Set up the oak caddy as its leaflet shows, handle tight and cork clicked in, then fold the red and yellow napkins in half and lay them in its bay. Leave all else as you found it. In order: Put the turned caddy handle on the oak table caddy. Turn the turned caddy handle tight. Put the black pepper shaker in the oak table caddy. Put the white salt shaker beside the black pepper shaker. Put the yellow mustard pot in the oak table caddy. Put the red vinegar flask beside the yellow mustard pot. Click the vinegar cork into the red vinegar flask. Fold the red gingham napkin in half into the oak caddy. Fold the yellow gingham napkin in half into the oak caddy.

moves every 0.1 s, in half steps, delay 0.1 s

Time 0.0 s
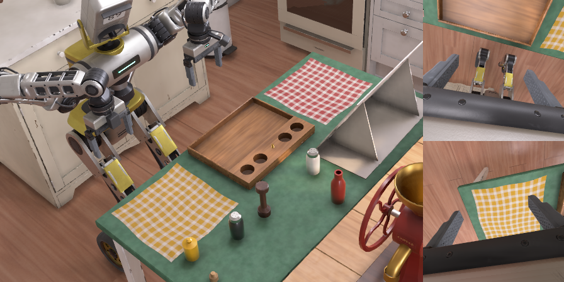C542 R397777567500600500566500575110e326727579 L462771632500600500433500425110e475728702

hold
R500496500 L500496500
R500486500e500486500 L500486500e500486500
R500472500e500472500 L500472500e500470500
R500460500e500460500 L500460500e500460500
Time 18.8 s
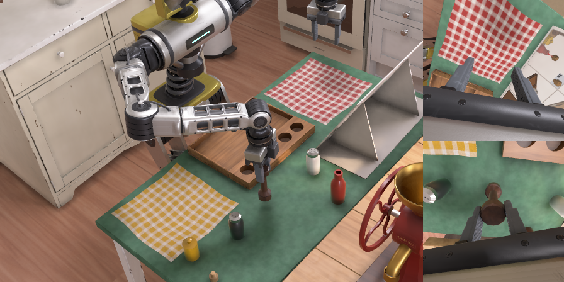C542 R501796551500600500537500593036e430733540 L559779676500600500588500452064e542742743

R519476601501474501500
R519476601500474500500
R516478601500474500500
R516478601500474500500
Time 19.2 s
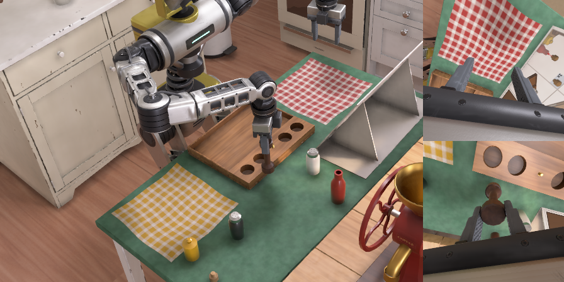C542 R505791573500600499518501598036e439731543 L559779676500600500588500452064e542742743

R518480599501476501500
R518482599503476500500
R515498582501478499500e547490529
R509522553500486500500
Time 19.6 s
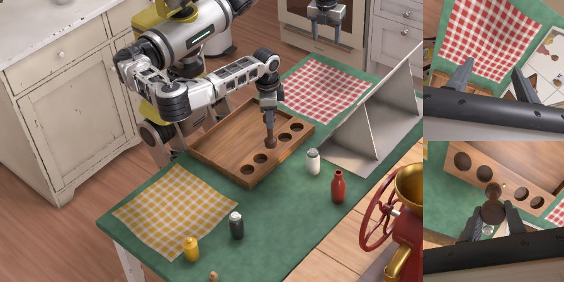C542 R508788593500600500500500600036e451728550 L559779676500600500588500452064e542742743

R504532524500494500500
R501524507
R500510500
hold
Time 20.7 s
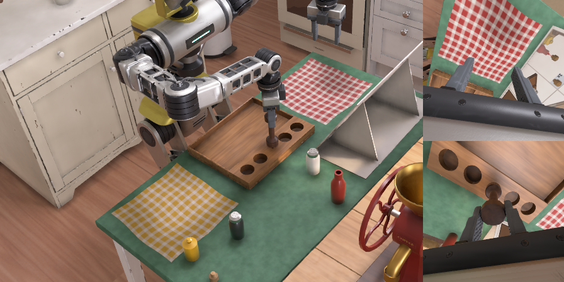C542 R509793596500600500497500600036e453731551 L559779676500600500588500452064e542742744

R500510500
R500510500
R500510500
R500510500
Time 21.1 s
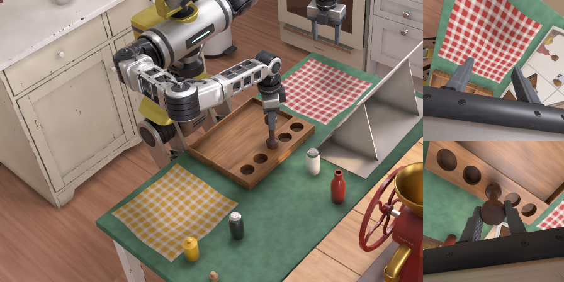C542 R509796596500600500497500600036e454732551 L559779676500600500588500452064e542742744

R500510500
R500500500
hold
hold
hold
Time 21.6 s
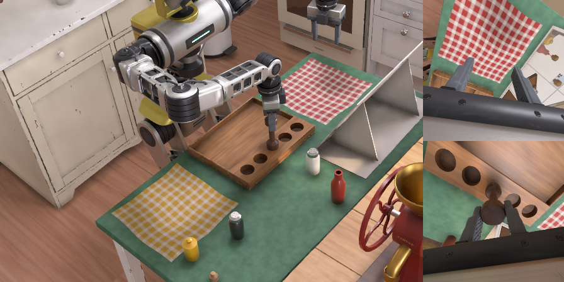C542 R509796596500600500497500600036e454732551 L559779676500600500588500452064e542742744

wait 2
R500500500500504500500
R500500500500526500500
R501502499500554500500
R501502499500580500500
R500502500501596499500
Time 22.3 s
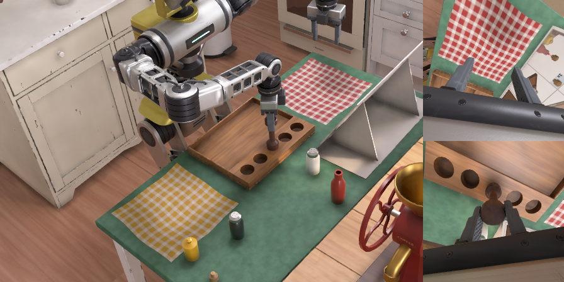C542 R509796596500600500525500597036e454732551 L559779676500600500588500452064e542742744

R500502500501604499500
R500502500500606500500e497488500
R500502500501608499500
R500502500501608499500
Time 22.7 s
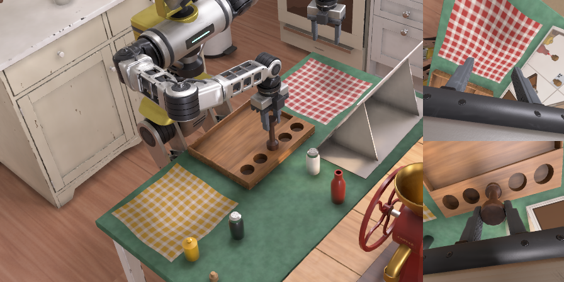C542 R509797596500600500585500552036e453730551 L559779676500600500588500452064e542742744

R501502501500606500500
R501502501501606499500
R501502501501606499500
R501502501500606500500e500486503
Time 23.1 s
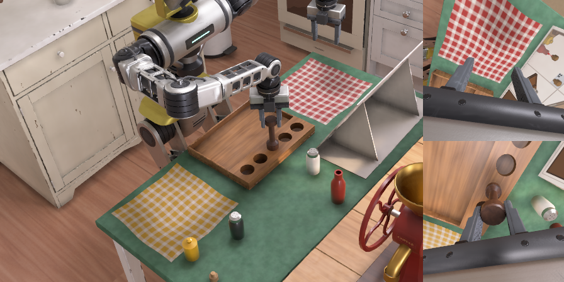C542 R508797596500600500597500475036e453729551 L559779676500600500588500452064e542742743

R501502501500606500500
R501502501500608500500
R501502501500608500500
R503502500500606500500
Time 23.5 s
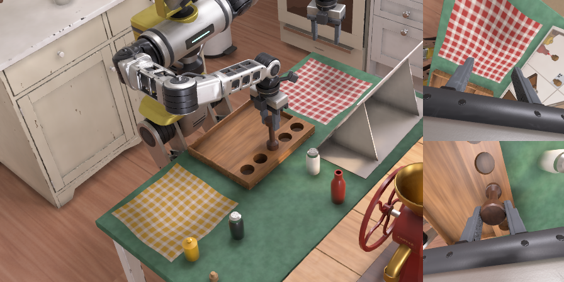C542 R508797596500600500550500413036e453726552 L559779676500600500588500452064e542742744

R504502502500606500500
R504502502500606500500e503484506
R504502502500606500500
R503502500500608500500
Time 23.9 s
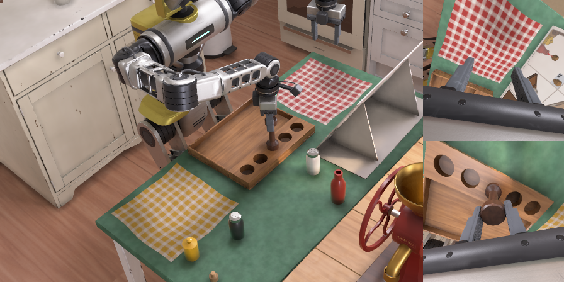C542 R508797596500600500473500404036e454723553 L559779676500600500588500452064e542742744

R504502499501608499500
R504502499500606500500
R504502499500606500500e503482509
R504502499501606499500
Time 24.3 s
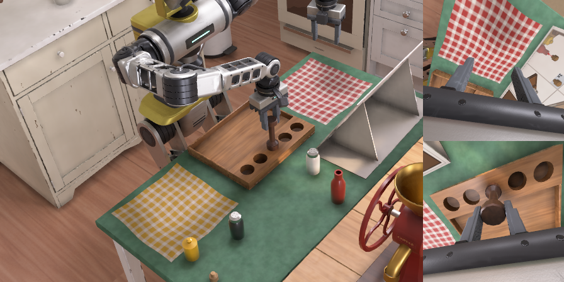C542 R508797597500600500412500452036e454720554 L559779676500600500588500452064e542742744

R504502499500606500500
R504502499500604500500
R503502497500590500500
R503502497500570500500
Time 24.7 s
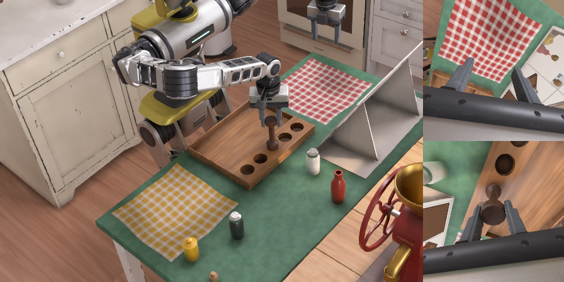C542 R508797597500600500404500526036e454717556 L559779676500600500588500452064e542742744

R501502499500540500500
hold
hold
hold
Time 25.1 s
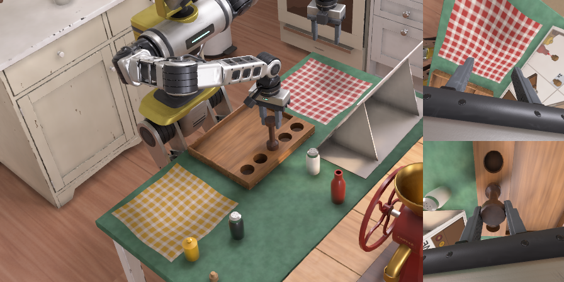C542 R509797597500600500413500550036e455716556 L559779676500600500588500452064e542742744

R501502499500498500518
hold
hold
hold
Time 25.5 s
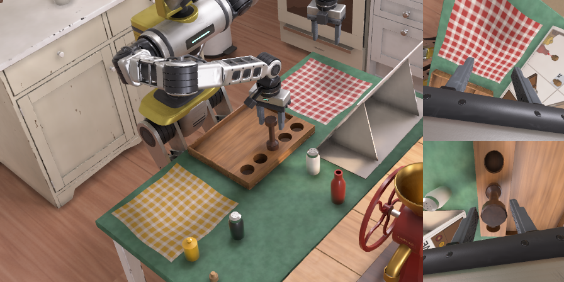C542 R509797596500600500413500549054e455717556 L559779676500600500588500452064e542742743

R500498500500486500500
R500500500500460500500
R500500500500434500500
R499500499500410500500
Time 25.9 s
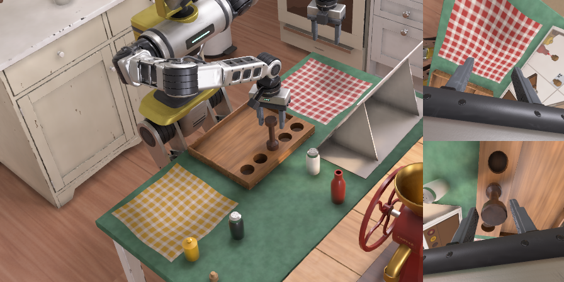C542 R509797597500600500403500523054e454718555 L559779676500600500588500452064e542742744

R499500499500398500500e497510494
R500500500500394500500
R501500501499394499500
R500500500500394500500
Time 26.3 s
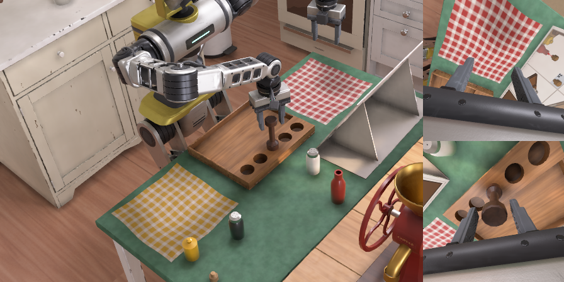C542 R509797596500600500414500449054e454721554 L559779676500600500588500452064e542742744

R499500499500394500500
R501500499500394500500
R500500500500394500500
R500500500500394500500
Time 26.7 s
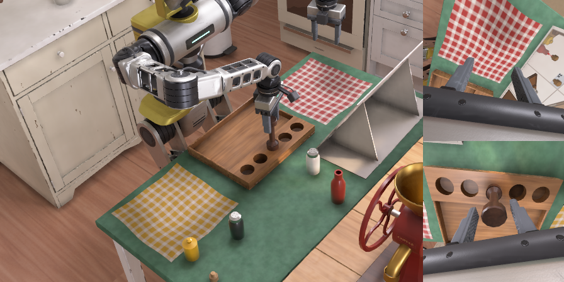C542 R509797596500600500477500403054e454725553 L559779676500600500588500452064e542742743

R500502500500394500500e500508497
R500502500499394499500
R500500500499392499500
R500500500500392500500
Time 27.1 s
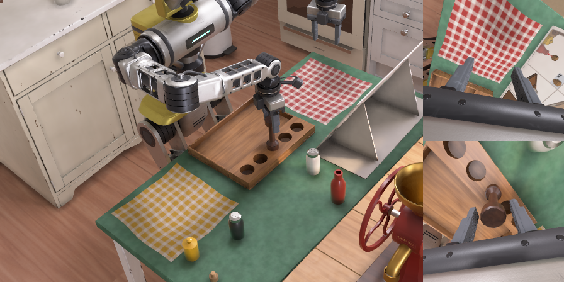C542 R509797596501600500553499415054e454727552 L559779676500600500588500452064e542742744

R500500500500394500500
R500500500500394500500
R500500500500394500500e499502499
R501500499499394501500
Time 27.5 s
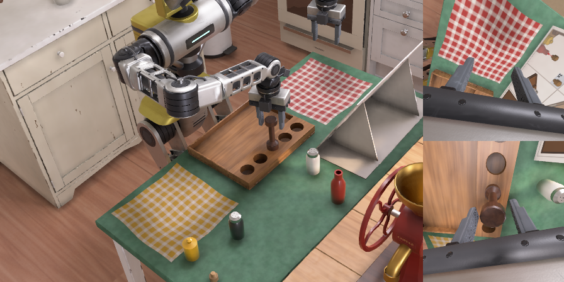C542 R509797596501600500598500479054e453729551 L559779676500600500588500452064e542742744

R501500499499394501500
R500500500500394500500
R499500499500394500500
R499500499500394500500
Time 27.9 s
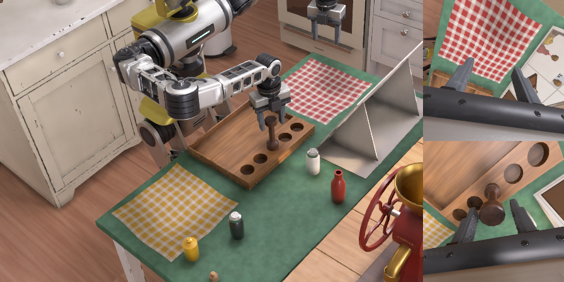C542 R509797596500600500584500555054e453731551 L559779676500600500588500452064e542742744

R500500500500394500500
R500500500500394500500
R500500500500394500500e500500500
R500500500500394500500
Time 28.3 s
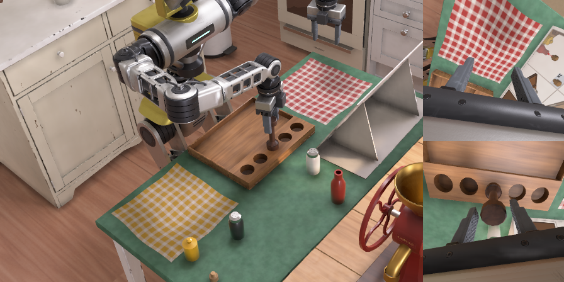C542 R509797596500600500520500598054e453732550 L559779676500600500588500452064e542742744

R500500500499402499500
R500500500500420500500
R500500500499446501500
R500500500499476501500
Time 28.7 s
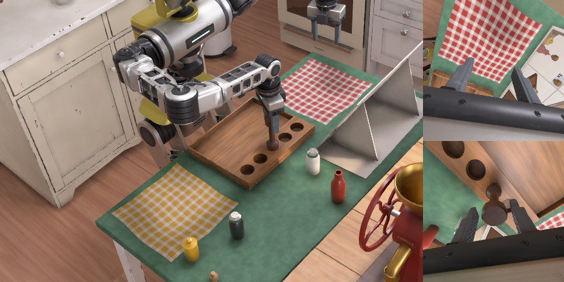C542 R509797596500600500462500592054e453733550 L559779676500600500588500452064e542742744

R500500500500494500500
hold
hold
R500500500500500500473
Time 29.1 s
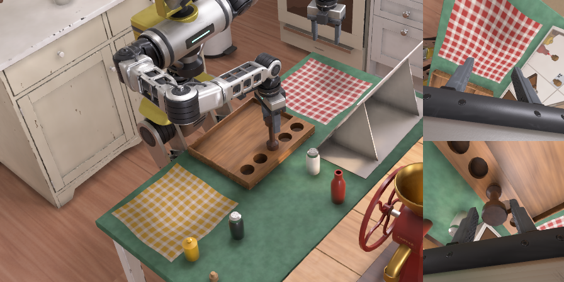C542 R509797596500600500459500591054e453733550 L559779676500600500588500452064e542742744

hold
hold
hold
R500500497500516500500
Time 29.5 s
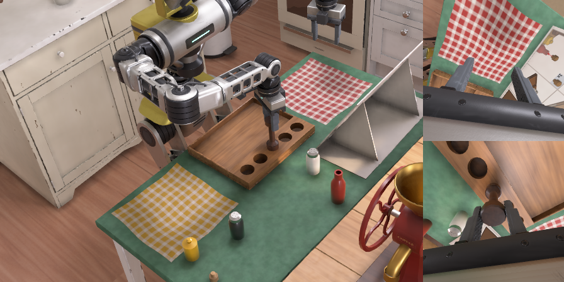C542 R508797596500600500459500591036e453733550 L559779676500600500588500452064e542742744

R500500497500540500500
R500500497500568500500
R500500497500592500500
R500500497500604500500e497486500
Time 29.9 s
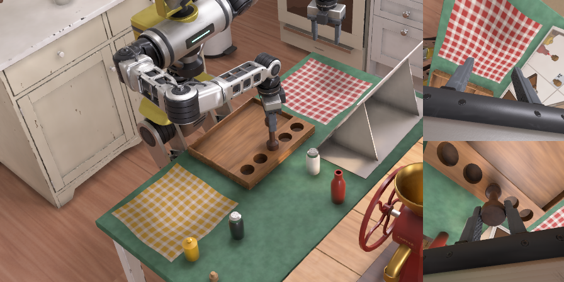C542 R508797596500600500503500600036e453733550 L559779676500600500588500452064e542742744

R499500499500606500500
R499500499500608500500
R499500499500608500500
R499500499500608500500
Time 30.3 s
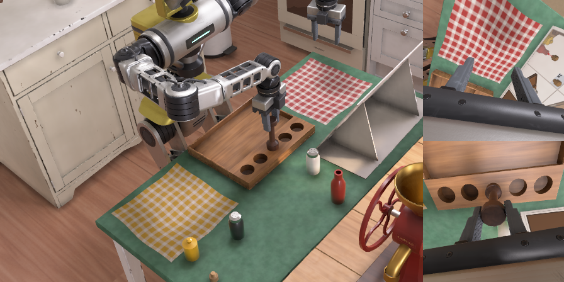C542 R508797596500600500574500567036e453731551 L559779676500600500588500452064e542742744

R499500501500606500500
R499500501500606500500
R499500501501606499500e500488503
R499500501501606499500
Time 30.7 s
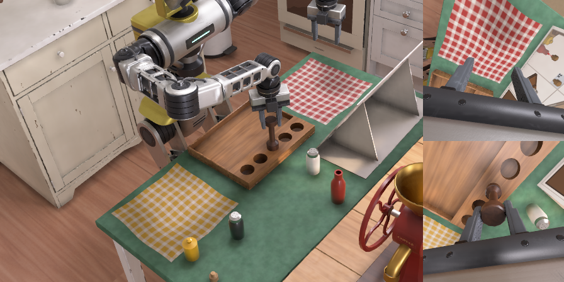C542 R508797596500600500600500494036e453729551 L559779676500600500588500452064e542742743

R500500503501608499500
R500500503501608499500
R500500503501606499500
R501500501500606500500
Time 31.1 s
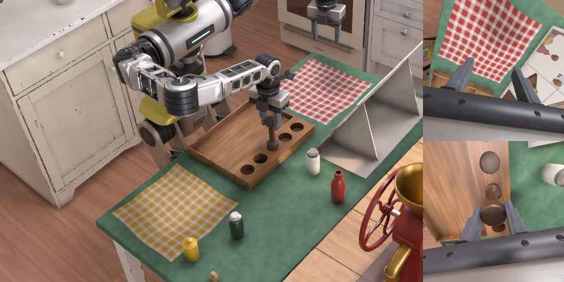C542 R508797596500600500566500425036e453728552 L559779676500600500588500452064e542742743

R503500503500606500500e503484506
R503500503501606499500
R503500503501606499500
R503500503500606500500
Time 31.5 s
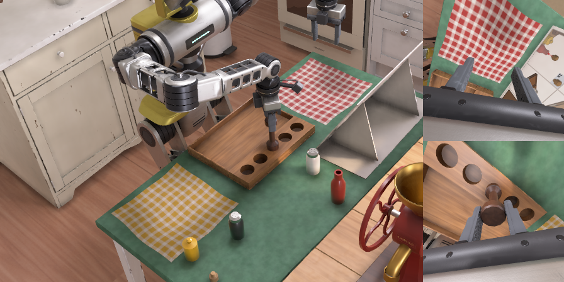C542 R508797596500600500492500400036e454725552 L559779676500600500588500452064e542742743

R504500502501608499500
R504500502501608499500
R504500502500606500500e501480507
R504500499501606499500
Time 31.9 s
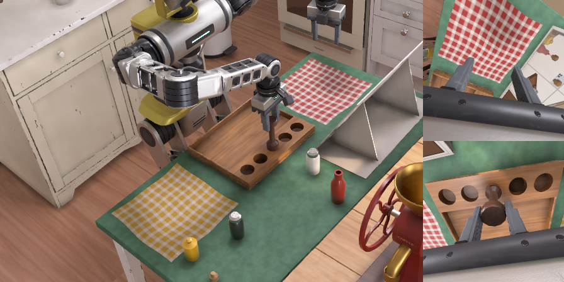C542 R508797596500600500423500436036e454722554 L559779676500600500588500452064e542742743

R504500499501606499500
R504500499499606499500
R504500499499608499500
R504500499501598499500
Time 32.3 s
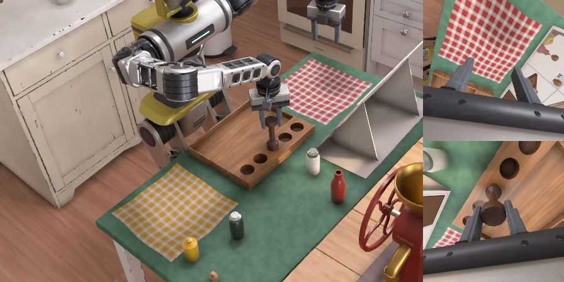C542 R508797596500600500400500510036e454719555 L559779676500600500588500452064e542742744

R503500497501580499500
R503500497499554499500
R503500497499526499500
hold
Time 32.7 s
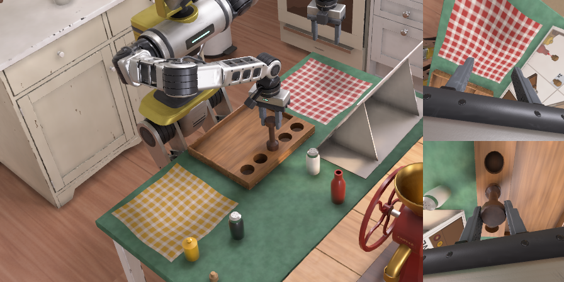C542 R508797596500600500413500549036e454717556 L559779676500600500588500452064e542742743

hold
R503500497499500499518
hold
R501500499
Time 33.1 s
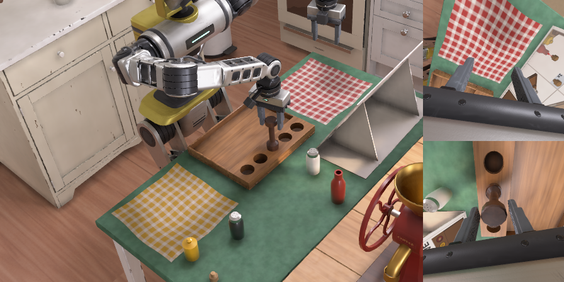C542 R509797596500600500413500550054e454717556 L559779676500600500588500452064e542742743

R500500500500498500500
R500500500500494500500
R500500500500474500500
R500500500500446500500
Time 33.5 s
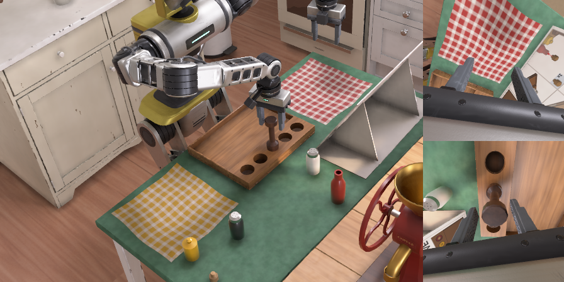C542 R509797596500600500409500543054e454717556 L559779676500600500588500452064e542742743

R500500500500420500500
R500500500500404500500
R500500500499396501500e502512496
R500500500499394501500
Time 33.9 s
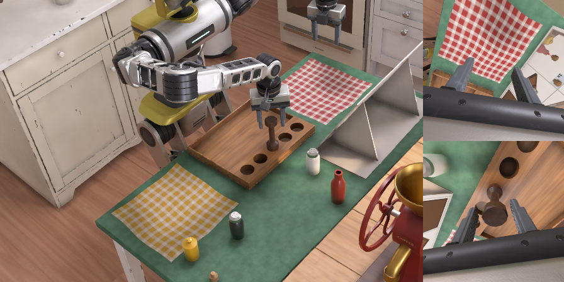C542 R509797596500600500403500477054e454721554 L559779676500600500588500452064e542742744

R500500500500392500500
R500500500500394500500
R500500500500394500500
R500500500500394500500e500510497
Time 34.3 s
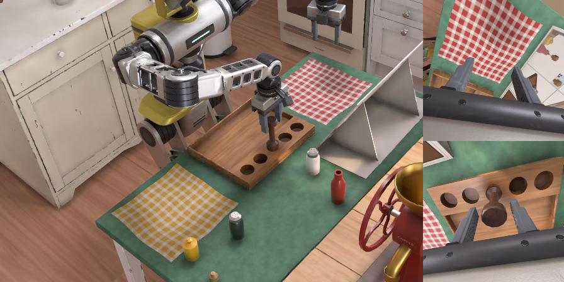C542 R509797596500600500449500414054e454724553 L559779676500600500588500452064e542742744

R500500500500394500500
R500500500500394500500
R500500500500394500500
R500500500500392500500
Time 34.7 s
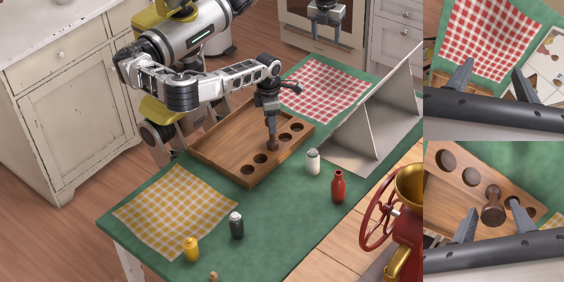C542 R509797596500600500525500403054e454727552 L559779676500600500588500452064e542742744

R500500500500392500500e499504499
R500500500500394500500
R500500500500394500500
R500500500500394500500
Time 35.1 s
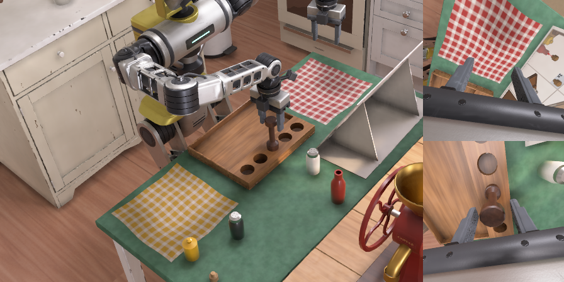C542 R509797596500600500587500451054e454728552 L559779676500600500588500452064e542742744

R500500500499394499500
R500500500499394499500
R500500500499394501500
R501500499499394501500e500500500
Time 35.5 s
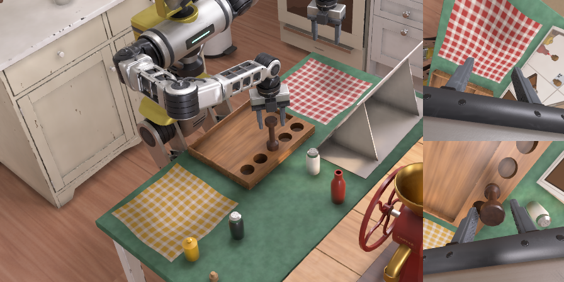C542 R509797596501600500596499527054e453731551 L559779676500600500588500452064e542742743

R501500499500394500500
R500500500500394500500
R500500500499392501500
R500500500499392501500
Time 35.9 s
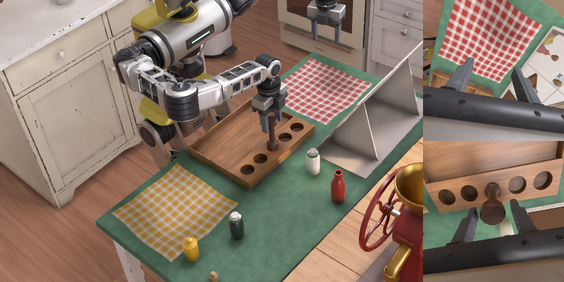C542 R509797596501600500547500588054e453732551 L559779676500600500588500452064e542742743

R500500500500394500500
R500500500500398500500
R500500500499412501500
R500500500499432501500e500494500
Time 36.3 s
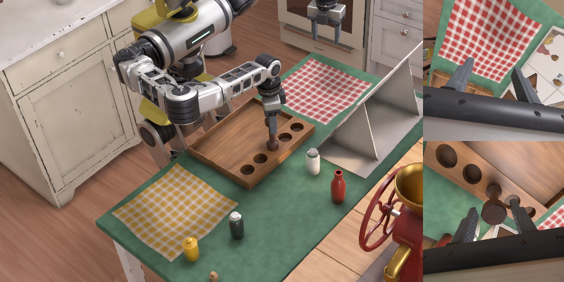C542 R509797596500600500476500597054e453734551 L559779676500600500588500452064e542742743

R500500500500460500500
hold
hold
hold
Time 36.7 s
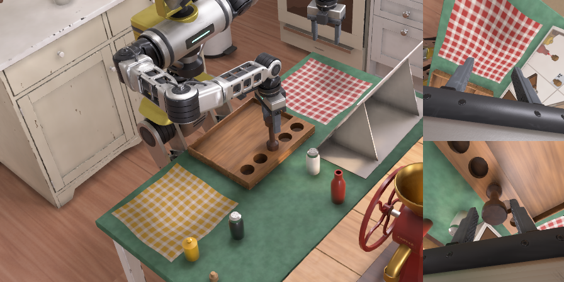C542 R509797596500600500459500591054e453733551 L559779676500600500588500452064e542742744

R500500500500500500473
hold
hold
hold
R500500497500516500500
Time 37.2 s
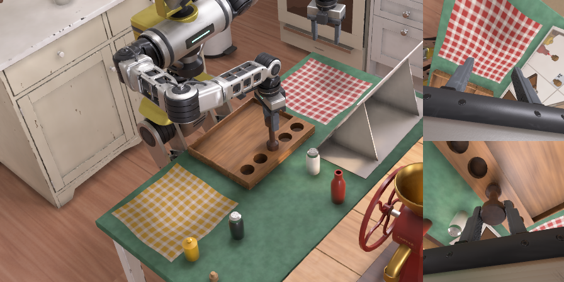C542 R509797596500600500459500591037e454733551 L559779676500600500588500452064e542742744

R500500497500540500500
R500502497500568500500
R500502497500592500500
R500502497500604500500
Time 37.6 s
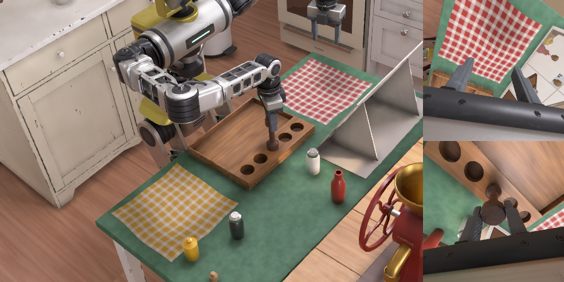C542 R509797596500600500494500600037e454733551 L559779676500600500588500452064e542742744

R500502497500606500500
R499502499500606500500
R499502499500608500500e497486500
R497502500500608500500
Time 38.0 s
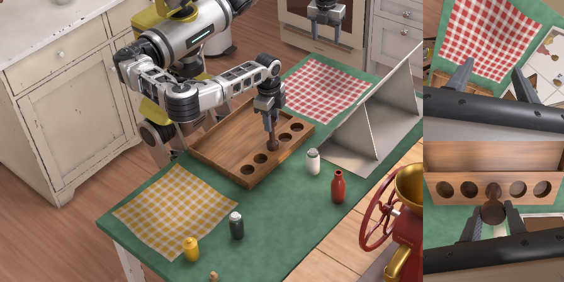C542 R509797596500600500567500574037e454731551 L559779676500600500588500452064e542742744

R497502500500606500500
R499502501500606500500
R499502501500606500500
R499502501500606500500
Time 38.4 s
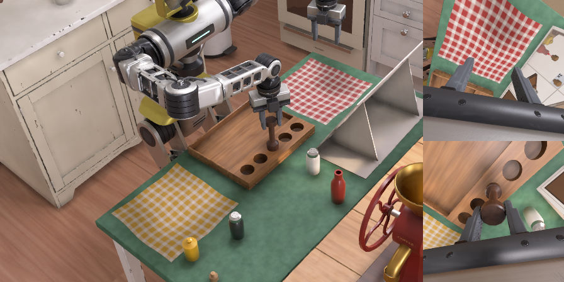C542 R508797596500600499600500504037e454730551 L559779676500600500588500452064e542742744

R500502503500606500500
R500502503500606500500e500486503
R500502503501608499500
R501502504500608500500
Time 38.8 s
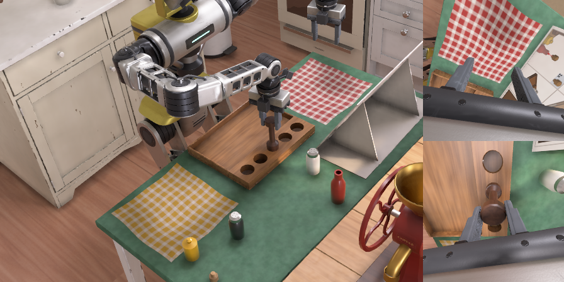C542 R508797596499600500573500432037e453727552 L559779676500600500588500452064e542742744

R501502504500606500500
R503502503501606499500
R503502503500606500500
R504502504499606499500e503484506
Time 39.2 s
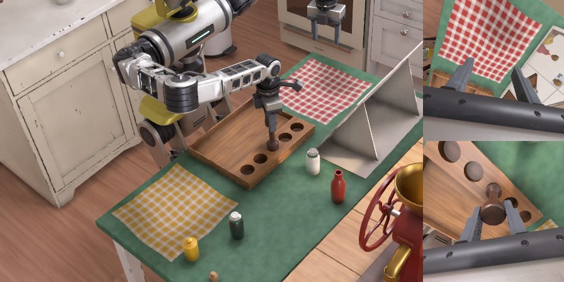C542 R508797596499600500502500400037e454726552 L559779676500600500588500452064e542742744

R506502503499606499500
R506502503500606500500
R506502500499606499500
R506502500499606499500e503482509
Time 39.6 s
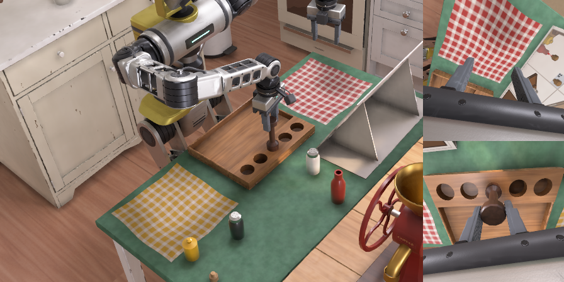C542 R508797597500600500430500429037e454723553 L559779676500600500588500452064e542742744

R506502500500608500500
R506502500500608500500
R506502497500606500500
R506502497500596500500
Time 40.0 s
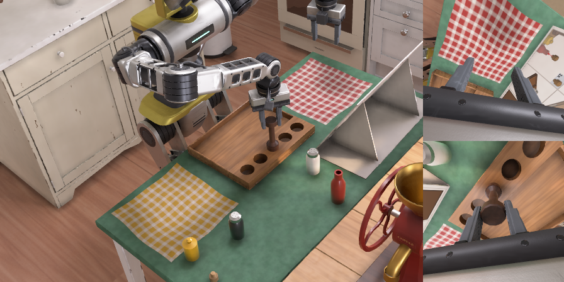C542 R508797597500600500400500500037e454719555 L559779676500600500588500452064e542742744

R504502499500580500500
R503502497500554500500
R503502497500524500500
R503502497500506500500
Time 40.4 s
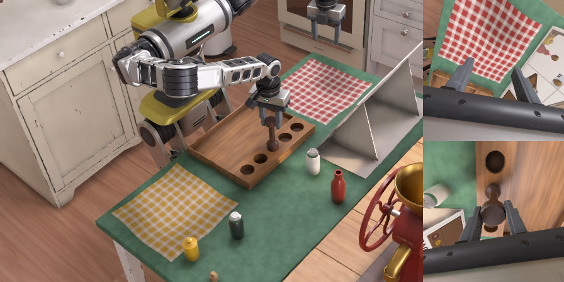C542 R509797597500600500413500549037e454717556 L559779676500600500588500452064e542742744

hold
hold
R500500500
hold
hold
